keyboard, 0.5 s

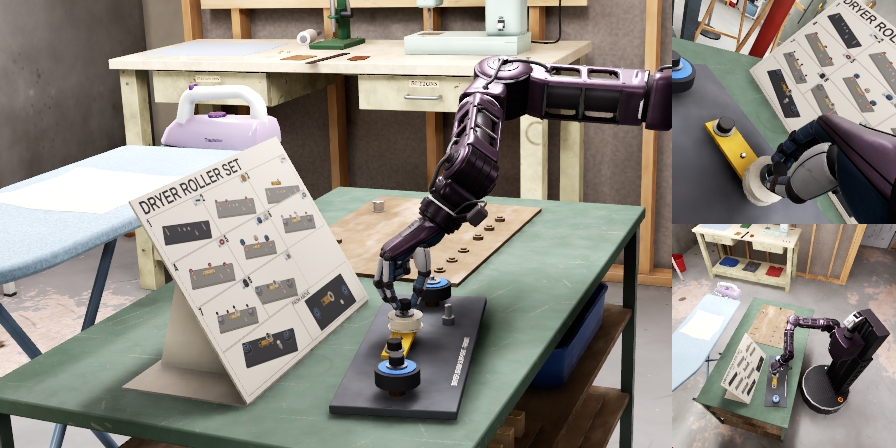R 73 535 1497, -3 100 -8, -99 -3 -10, 13, tips 13 27 105, 20 52 106, 6 53 105, -8 35 47, -18 35 43. Base. Camera 609, -1 27 96, 100 5 0

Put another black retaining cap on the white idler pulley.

> f5 w1 x13 thumb 0 1 -1 index 0 -1 -1 middle -1 -1 0
